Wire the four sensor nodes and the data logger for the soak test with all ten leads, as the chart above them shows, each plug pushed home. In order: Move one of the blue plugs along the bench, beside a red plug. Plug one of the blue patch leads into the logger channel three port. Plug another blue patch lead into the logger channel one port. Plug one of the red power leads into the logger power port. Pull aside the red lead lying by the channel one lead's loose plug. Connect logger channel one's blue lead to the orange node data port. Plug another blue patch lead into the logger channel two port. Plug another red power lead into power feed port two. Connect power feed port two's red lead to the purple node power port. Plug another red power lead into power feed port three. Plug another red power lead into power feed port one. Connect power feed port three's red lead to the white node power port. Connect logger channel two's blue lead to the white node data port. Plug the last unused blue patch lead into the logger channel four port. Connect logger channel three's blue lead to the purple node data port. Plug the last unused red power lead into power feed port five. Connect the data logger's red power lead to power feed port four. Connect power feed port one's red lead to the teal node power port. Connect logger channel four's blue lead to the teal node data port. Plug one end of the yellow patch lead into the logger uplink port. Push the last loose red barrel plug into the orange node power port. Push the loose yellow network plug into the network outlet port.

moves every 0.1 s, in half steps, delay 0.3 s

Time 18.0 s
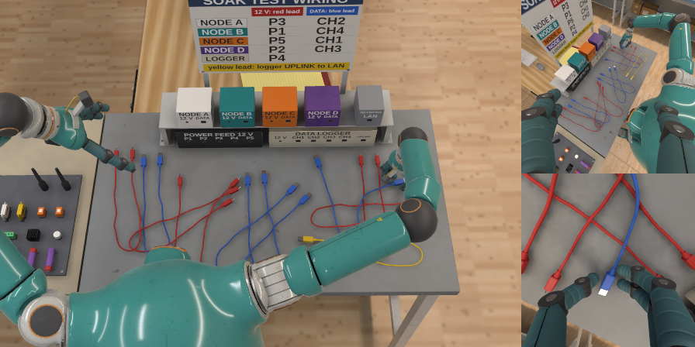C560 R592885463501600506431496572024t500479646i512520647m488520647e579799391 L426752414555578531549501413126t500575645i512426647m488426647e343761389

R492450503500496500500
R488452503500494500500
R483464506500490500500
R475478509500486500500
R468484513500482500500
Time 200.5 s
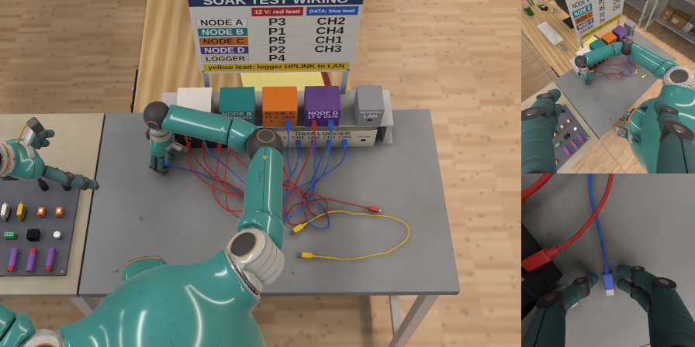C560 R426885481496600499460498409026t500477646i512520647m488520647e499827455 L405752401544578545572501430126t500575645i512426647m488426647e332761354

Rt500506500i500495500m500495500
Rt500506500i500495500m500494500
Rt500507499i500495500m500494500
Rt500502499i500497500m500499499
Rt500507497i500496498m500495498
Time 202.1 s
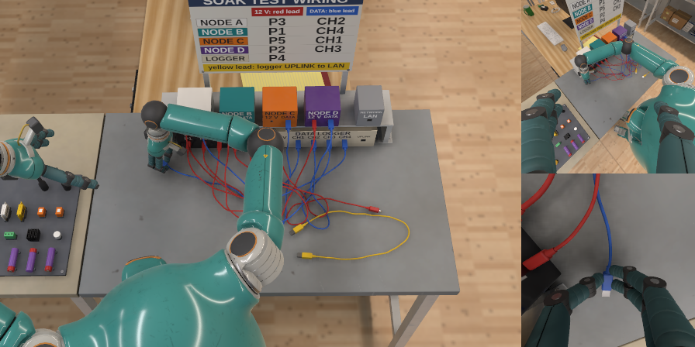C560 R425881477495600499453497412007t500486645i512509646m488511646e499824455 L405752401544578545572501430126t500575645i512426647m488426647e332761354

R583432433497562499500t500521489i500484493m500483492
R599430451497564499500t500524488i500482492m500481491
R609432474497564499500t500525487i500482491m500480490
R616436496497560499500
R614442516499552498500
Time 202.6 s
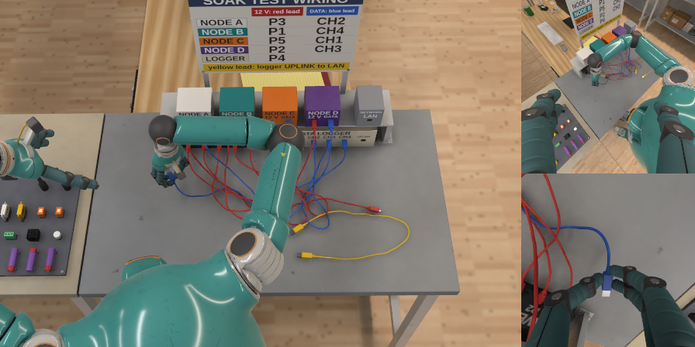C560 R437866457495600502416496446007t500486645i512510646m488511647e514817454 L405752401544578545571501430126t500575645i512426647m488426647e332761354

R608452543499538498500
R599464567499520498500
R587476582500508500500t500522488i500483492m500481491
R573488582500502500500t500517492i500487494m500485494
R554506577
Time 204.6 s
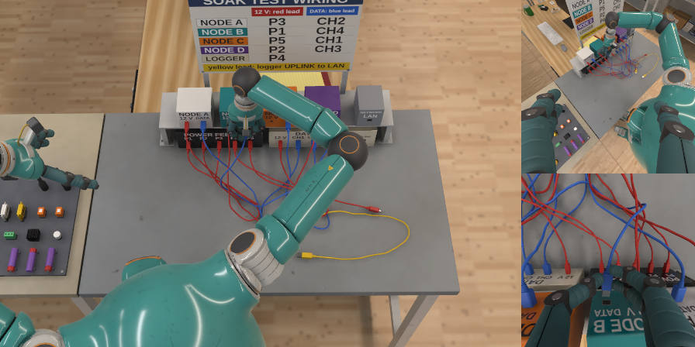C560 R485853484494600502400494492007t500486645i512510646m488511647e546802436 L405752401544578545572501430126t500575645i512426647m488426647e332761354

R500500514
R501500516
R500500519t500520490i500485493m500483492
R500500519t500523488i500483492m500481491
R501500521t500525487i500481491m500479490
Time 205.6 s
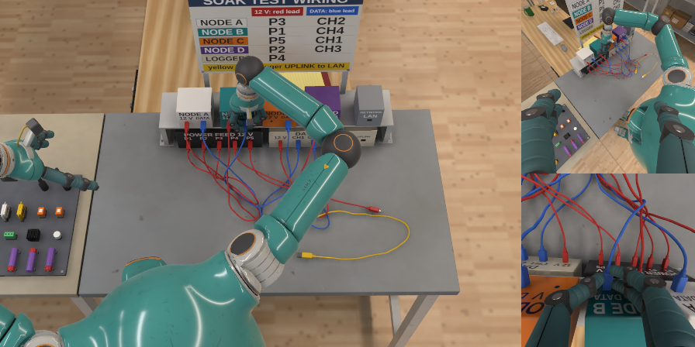C560 R485853491492600500401492485007t500487645i512510646m488511647e543804439 L405752401544578545571501430126t500575645i512426647m488426647e332761354

R499496503t500503498i500501499m500499498
R499490498t500493500i500510500m500508499
R500474493t500492501i500511501m500509500
R499460484500498500500t500492501i500510501m500509501
R495464473500488500500t500496501i500504501m500504501
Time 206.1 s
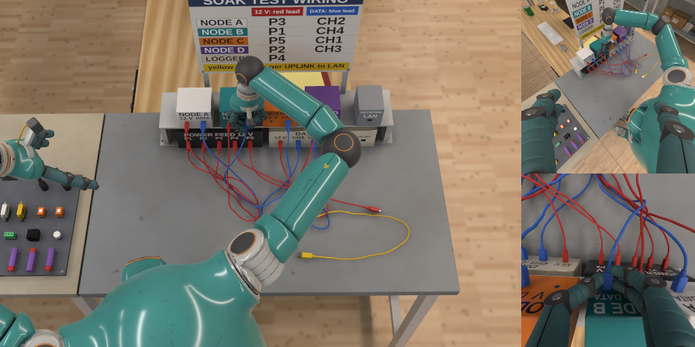C560 R485852490492600500401492485008t500486645i512510646m488512647e543804439 L405752401544578545572501430126t500575645i512426647m488426647e332761354

R488472465502472499500t500499500i500501500m500501500
R483484461502452499500
R474496459500434500500
R467502452500418500500
R463502445502408499500e491504508
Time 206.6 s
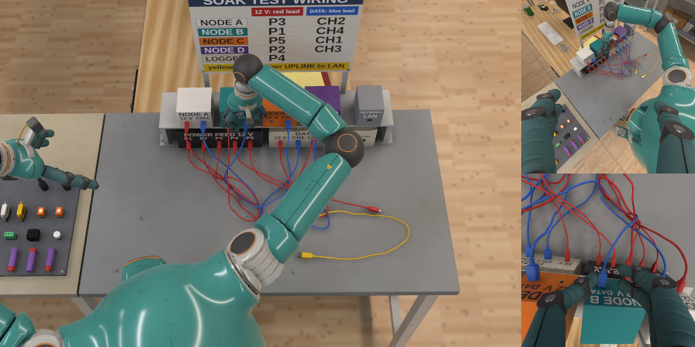C560 R484844485492600501404492475026t500478646i512521647m488521647e545801437 L405752401544578545572501430126t500575645i512426647m488426647e332761354

R462506444502402499500e488504510
R461512442502400499500e484508512
R461526442503400501500
R462542444501402502500
R462558444501400502500
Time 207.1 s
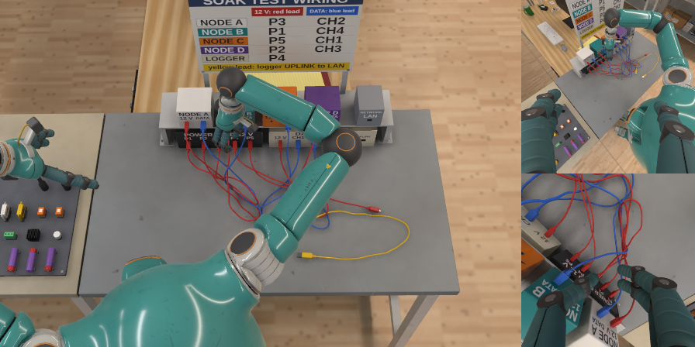C560 R475844472494600497450494414025t500478645i512521647m488520646e543802439 L405752401544578545572501430126t500575645i512426647m488426647e332761354

R462566444501402502500
R465564449499412503500
R472556456499426503500
R479542466501444502500
R485528476501462502500
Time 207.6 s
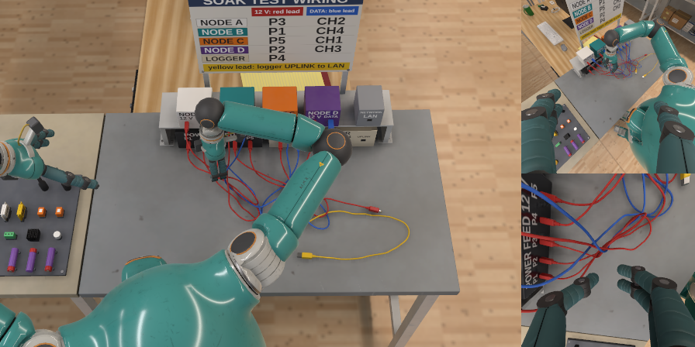C560 R464857456498600495540496408025t500478645i512521647m488520646e538810443 L405752401544578545572501430126t500575645i512426647m488426647e332761354

R494512490500482500500
R499504498
hold
hold
hold
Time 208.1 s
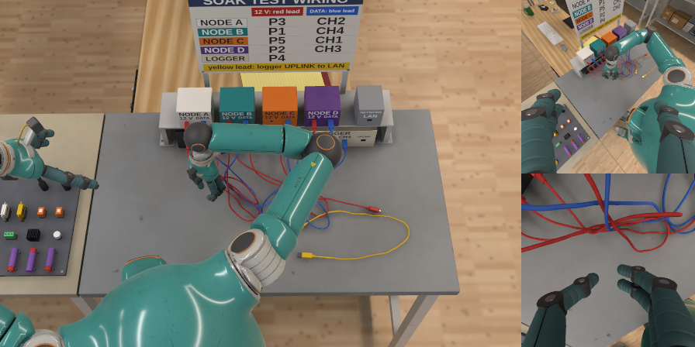C560 R459867448500600494577497436025t500478645i512521647m488520646e533817446 L405752401544578545572501430126t500575645i512426647m488426647e332761353

B499498496
B495494483
B489489467
B483483452
B478479440
B476478434
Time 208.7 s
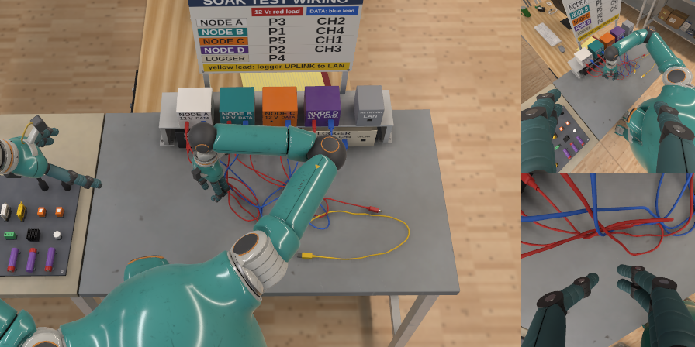C560 R464867448500600494575496433025t500478645i512521647m488520646e537817444 L408753403545578544569500428126t500575645i512426647m488426647e334761356

B477478435
B479480441
B483483451
B488488465
B494494482
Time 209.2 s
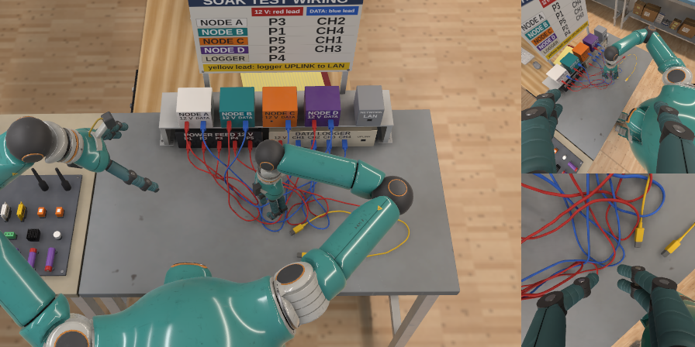C560 R504867434498600495557497418025t500478645i512521647m488520646e572817415 L440752402554578532551501414126t500575645i512426647m488426647e355761374

hold
hold
hold
hold
hold
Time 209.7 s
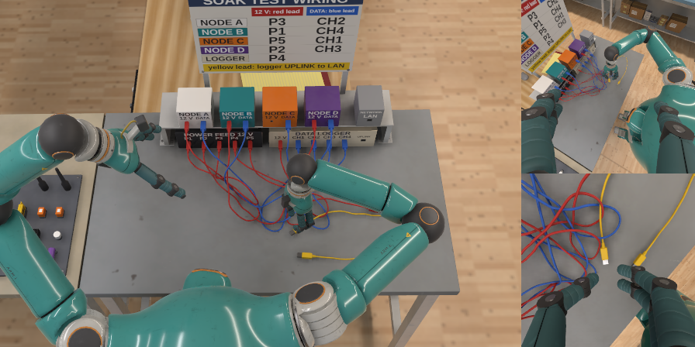C560 R518867426498600495550497413025t500478645i512521647m488520646e587817398 L451752401556578528543501410126t500575645i512426647m488426647e367761381

hold
hold
hold
hold
R500504500
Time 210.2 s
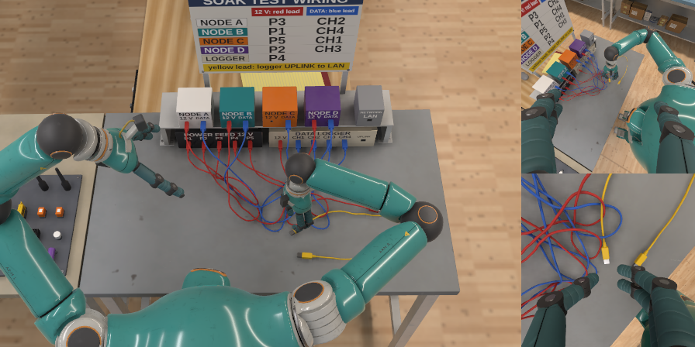C560 R518867427498600495550496413025t500478645i512521647m488520646e587817399 L451752401557578528543501410126t500575645i512426647m488426647e366761381

R500522500500496500500
R501544497500492500500
R501562497500492500500
R501568497499492503500
R502558499
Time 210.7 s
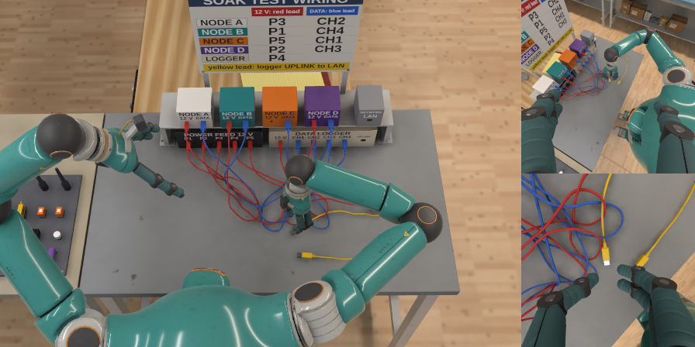C560 R518870427498600494552496414025t500478645i512521647m488520646e587818398 L451752401557578528543501410126t500575645i512426647m488426647e366761381

R503542501500498500500
R511522510
R521510515
R523508514
R518510510
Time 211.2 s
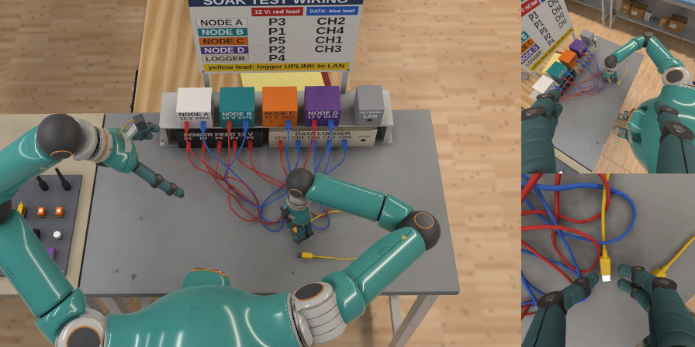C560 R519885426497600494556496417025t500478645i512521647m488520646e587825397 L451752401557578528543501410126t500575645i512426647m488426647e366761381

hold
R508508502
hold
Rt500498501
R507508503
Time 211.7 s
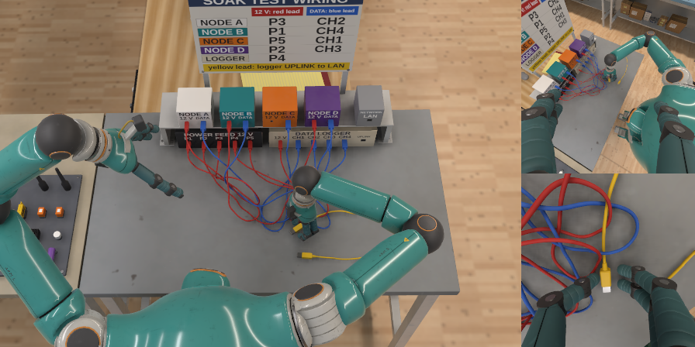C560 R522886429497600494556497417024t500480645i512521647m488520646e589824395 L451752401557578528543501410126t500575645i512426647m488426647e366761381

R508508505499500498500t500498502
R507508507499498498500
Rt500497502
Rt500496502
Rt500495502
Rt500494502
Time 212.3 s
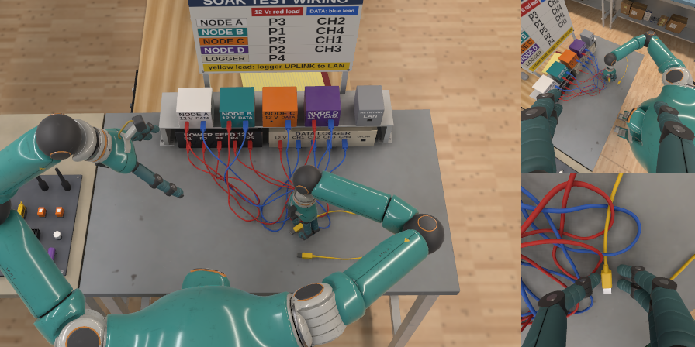C560 R522886430496600495558498418022t500481645i512521647m488520646e589824395 L451752401557578528543501410126t500575645i512426647m488426647e366761381

Rt500501501i500496500m500496500
Rt500503501i500495500m500495500
Rt500504501i500495500
Rt500504500i500495500m500495500
Rt500499500i500495500m500495500
Rt500499500i500495500m500495500
Ri500494500m500499500
Rt500503499i500498499m500498499
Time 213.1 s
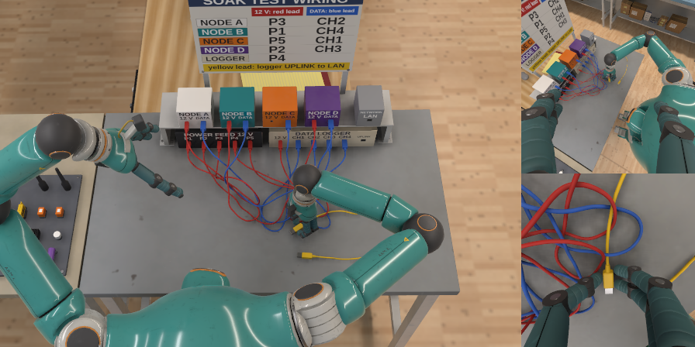C560 R522885430496600495558498418014t500484646i512515647m488515647e589824395 L451752401557578528543501410126t500575645i512426647m488426647e366761381

Rt500509497i500494497m500494497
Rt500514495i500491496m500490496
Rt500514495i500490496m500490496
hold
hold
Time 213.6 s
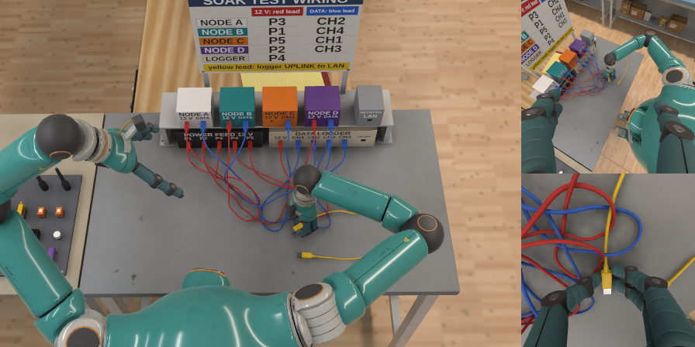C560 R522886430497600495558498418011t500483645i512512647m488512646e589824395 L451752401557578528543501410126t500575645i512426647m488426647e366761381

R501488494498506497500t500520491i500485493m500486494
R496466490498514497500t500524488i500482491m500482492
R481450486500530500500t500522489i500483492m500484492
R474446478498544501500t500517493i500487495m500487495
R487436487497556499500
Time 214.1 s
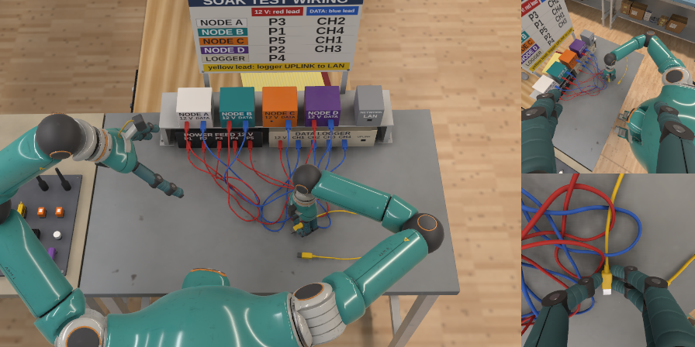C560 R523885430497600494556497417009t500485645i512511646m488511646e589824395 L451752401557578528543501410126t500575645i512426647m488426647e366761381

R512422504497564499500
R537406524498570501500i500486494
R557398537500576500500
R568402547500578500500
R573416551498578501500
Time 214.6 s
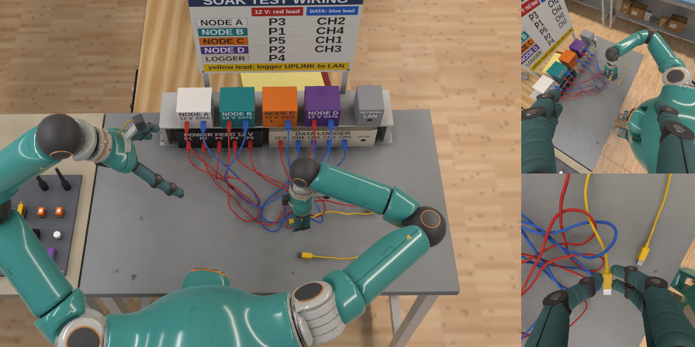C560 R520868427495600496516497401009t500486645i512512647m488511646e589817396 L451752401557578528543501410126t500575645i512426647m488426647e366761381

R586442561500578500500
R600472572500578500500e511474476
R605496576500578500500
R600510576502578499500t500519490i500484492m500485493
R590540571502578499500t500521489i500482491m500483492
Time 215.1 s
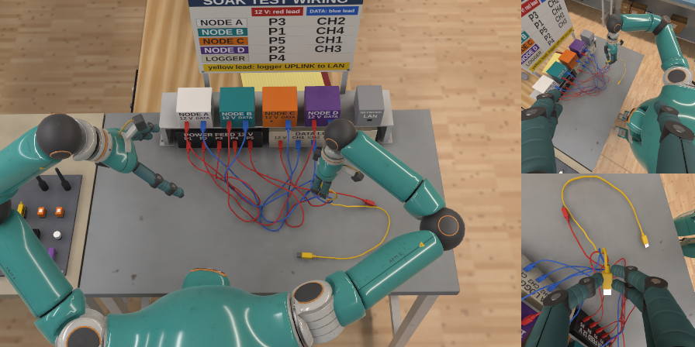C560 R539844440492600501446496416009t500486645i512512647m488511646e594803387 L451752401557578528543501410126t500575645i512426647m488426647e366761381

R577568565503576498500t500524487i500481491m500481491
R555582557503562498500
R538580552502546499500
R518562543502526499500
R505546535502510499500
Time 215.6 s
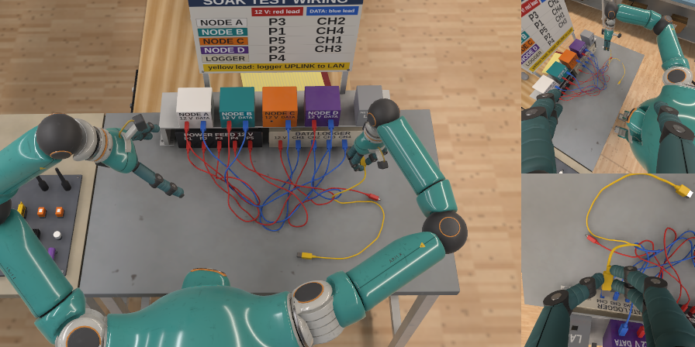C560 R565851459494600506403496475007t500487644i512511646m488511646e595805387 L451752401557578528543501410126t500575645i512426647m488426647e366761381

R498536530502502499500
R498536530502500499500t500518491i500485493m500485493
R496544543t500516493i500487495m500487495
R498552553
R498548549t500518492i500486494m500485494
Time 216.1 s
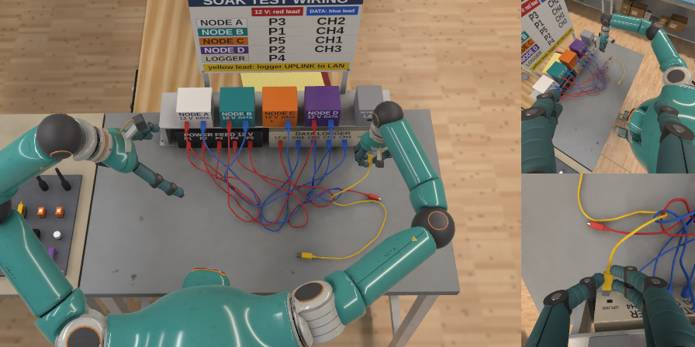C560 R571866470496600508400496498007t500487644i512510646m488511646e591813393 L451752401557578528543501410126t500575645i512426647m488426647e366761381

R499534536t500520490i500483492m500483492
R500516519t500519491i500484493m500484493
R500506504t500517492i500486494m500486494
hold
hold
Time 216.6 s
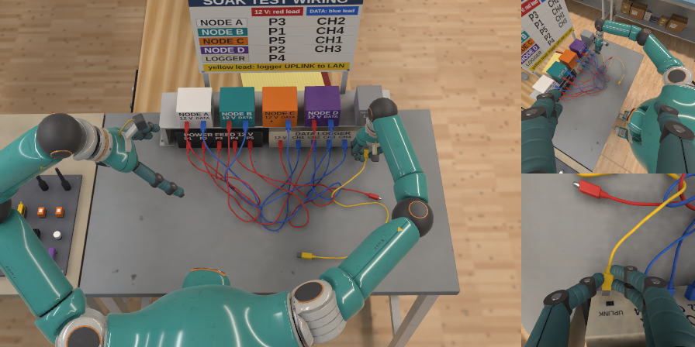C560 R570878482496600508400496498007t500487644i512511646m488511646e582821403 L451752401557578528543501410126t500575645i512426647m488426647e366761381

hold
hold
hold
R500500507500492500500
R500500514498484501500
R499500517497482502500
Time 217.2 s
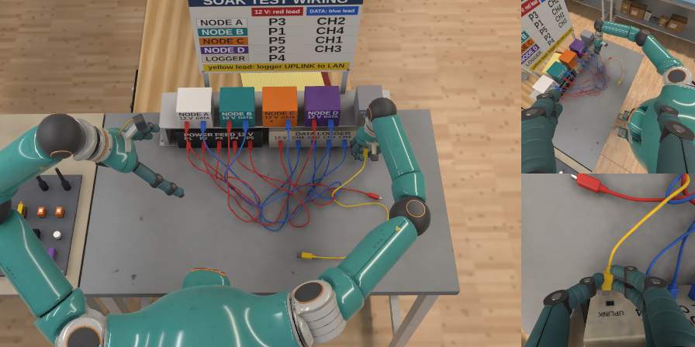C560 R570879483496600508400496498007t500486645i512511646m488511646e582821404 L451752401557578528543501410126t500575645i512426647m488426647e366761381

R499498517499482503500
R499498517501488502500
R499498517500494500500
R499500517502498499500
R499500517504500500500
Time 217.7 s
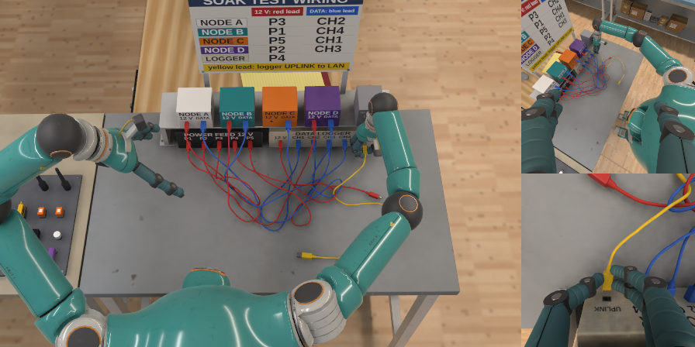C560 R570879486493600506401494485007t500486645i512511646m488511646e577821407 L451752401557578528543501410126t500575645i512426647m488426647e366761381

R501500516507500500500t500518492m500485494
R500500519507500500500t500520490i500483492m500483492
R501498521t500522488i500481491m500481491
R501498523t500523487m500480490
R500500519i500480491
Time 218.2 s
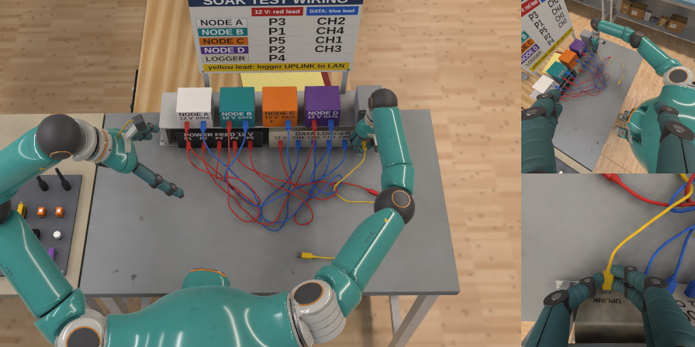C560 R570879489493599508402494482007t500487644i512511646m488511646e574821410 L451752401557578528543501410126t500575645i512426647m488426647e366761381

Rt500523488
hold
hold
R499500510t500522488i500480491m500480491
R500498507t500516492i500487494m500487494
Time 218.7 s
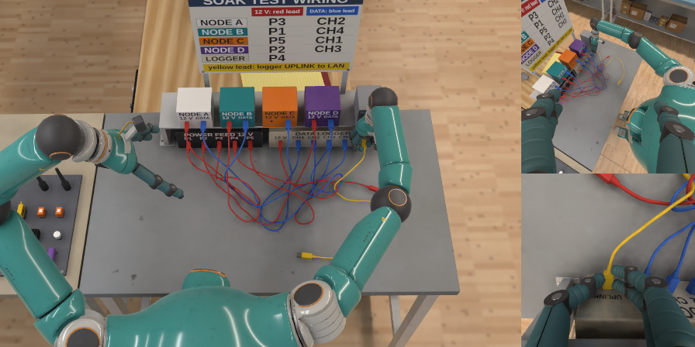C560 R570878491493599508402494482007t500487644i512511646m488512646e572821412 L451752400557578528543501410126t500575645i512426647m488426647e366761381

R499496503t500502498i500499498m500499498
R499492498t500492501i500508500m500508500
R498480494t500491501i500509500m500509500
R500466488500502500500t500491502i500509501m500508501e519478485
R503458475500512500500t500496501i500504501m500504501
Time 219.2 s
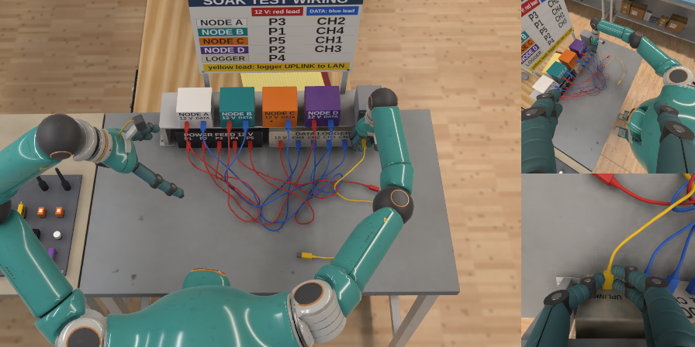C560 R570878491493599509402495482008t500487644i512512646m488513646e573821411 L451752401557578528543501410126t500575645i512426647m488426647e366761381

R505456464500526500500t500499500m500501500
R507464458498544501500t500501500
R509474454496562500500i500499500
R510480451494580502500
R511486450497594502500
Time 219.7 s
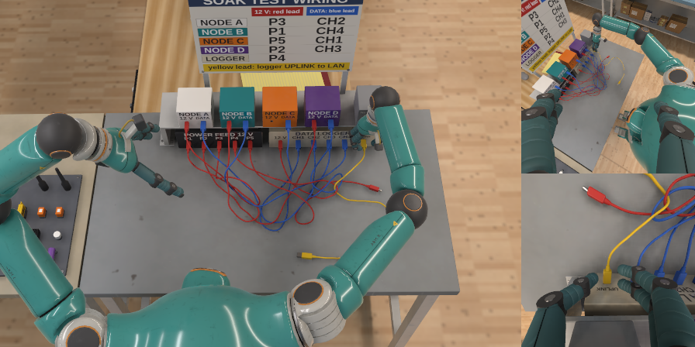C560 R570869486495599511400495492027t500478646i512521647m488521647e581816405 L451752401557578528543501410126t500575645i512426647m488426647e366761381

R511498453497600502500
R509508459497598502500e521488473
R509516461498600504500e518490477
R510518463498600504500e517494478
R508520464498598504500e513496480
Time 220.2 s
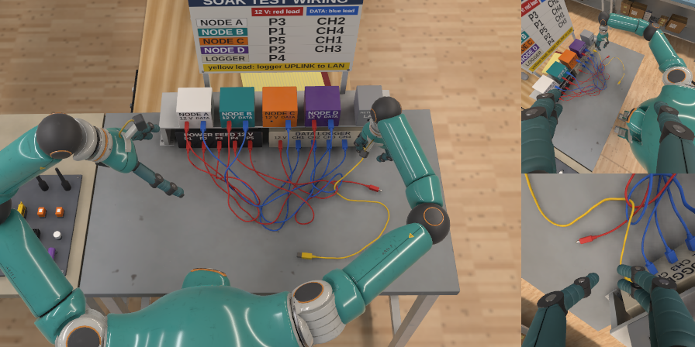C560 R573865473502600509422495563025t500478646i512521647m488521647e590813395 L451752401557578527543501410126t500575645i512426647m488426647e366761381

R508518464498598504500
R509516469500586504500
R506516472499574503500
R504510481499554503500
R503506486499538503500
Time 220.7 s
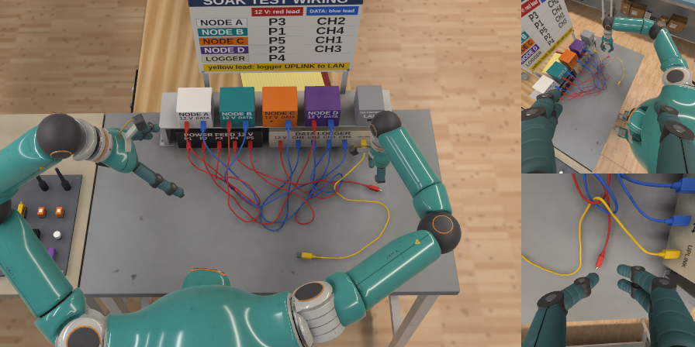C560 R575869463505600504504496600025t500478646i512521647m488521647e594811389 L451752401557578528543501410126t500575645i512426647m488426647e366761381

R503502493500520500500
hold
hold
R494520506498494501500
R491540513498490501500
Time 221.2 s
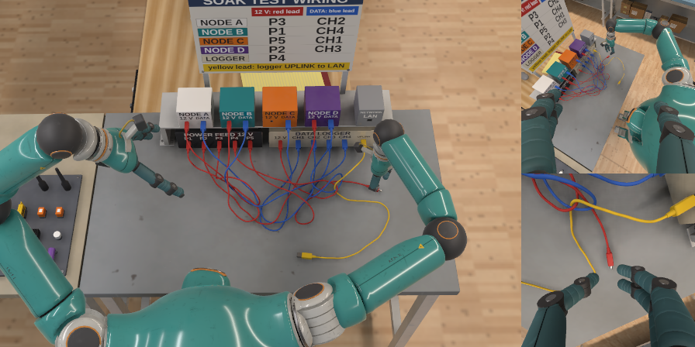C560 R577872458505600502548496588025t500478646i512521647m488521647e596810385 L451752401557578528543501410126t500575645i512426647m488426647e366761381

R491554513500492500500
R494556509501494502500
R496548505
R498530501500498500500
R500516500
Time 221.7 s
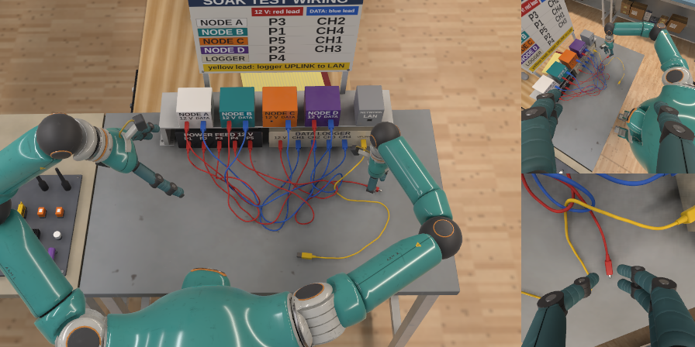C560 R575879460505600501544497590025t500478646i512521647m488521647e595814388 L451752401557578528543501410126t500575645i512426647m488426647e366761381

hold
hold
hold
hold
hold
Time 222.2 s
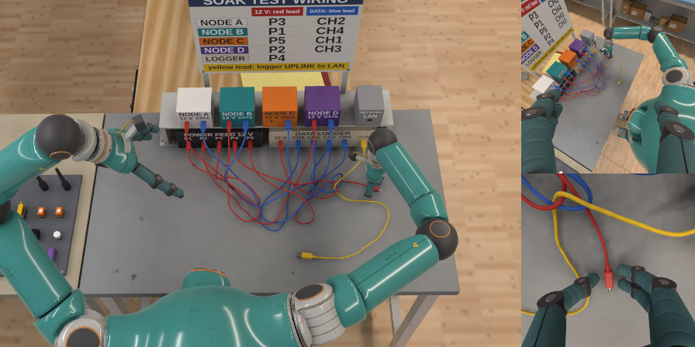C560 R575886460504600501542497591025t500479645i512521647m488521647e594818389 L451752401557578528543501410126t500575645i512426647m488426647e366761381

Rt500504500i500495500m500495500
hold
Ri500495500m500495500
Rt500504500i500495500m500495500
Rt500504500i500495500m500495500
Rt500504500i500495500m500495500
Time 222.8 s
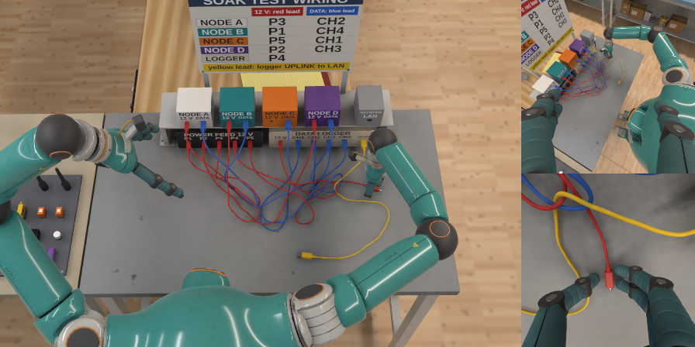C560 R575886460504600501542498591020t500480645i512517647m488517647e594818389 L451752401557578528543501410126t500575645i512426647m488426647e366761381

Rt500505500i500494500m500495500
Ri500494500m500495500
Rt500505500i500494500m500495500
Rt500503499i500498499m500498499
Rt500508497i500495497m500495497
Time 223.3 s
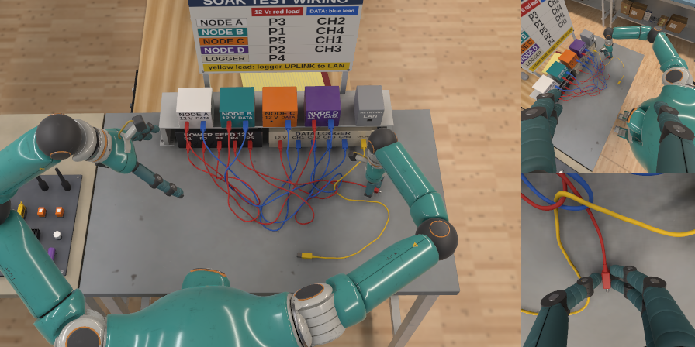C560 R574886460504600501542498591011t500483646i512510647m488511647e594818389 L451752401557578528543501410126t500575645i512426647m488426647e366761381

Rt500514494i500491495m500492495
Rt500515494i500490496m500491496
Ri500490496
hold
hold
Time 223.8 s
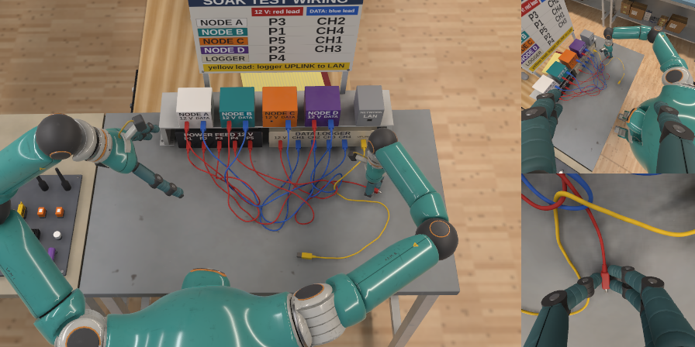C560 R574886460504600501542498591007t500484645i512508646m488508646e594818389 L451752401557578528543501410126t500575645i512426647m488426647e366761381

R502488499502496499500t500520491i500485493m500486494
R502468496502488499500t500525488i500482491m500482492
R501450490502474499500t500525487i500481490m500482491
R497444483500458500500i500480490
R488432477500440500500m500481491
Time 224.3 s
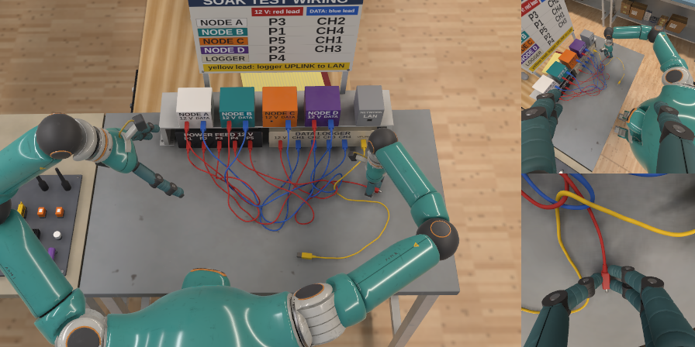C560 R575884460504600502540497592006t500485645i512508646m488508646e594817388 L451752401557578527543501410126t500575645i512426647m488426647e366761381

R477422474498428501500
R453416475498420501500e502458492
R427418478498414501500
R408426482500412500500t500519491i500484492m500486493
R399436493499414503500t500516493i500485493m500487494
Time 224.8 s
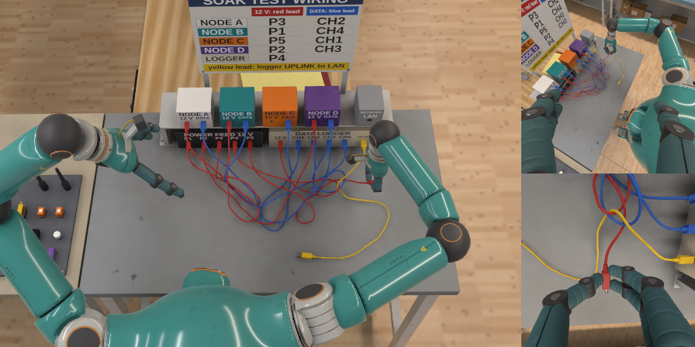C560 R571866455502600504489496599006t500485645i512508647m488508646e597808383 L451752401557578528543501410126t500575645i512426647m488426647e366761381

R390448506498412501500
R385462516498412501500
R381468521498414501500
R384472526498422501500t500517492e428496576
R384482540498434501500t500518491i500484492e417480574
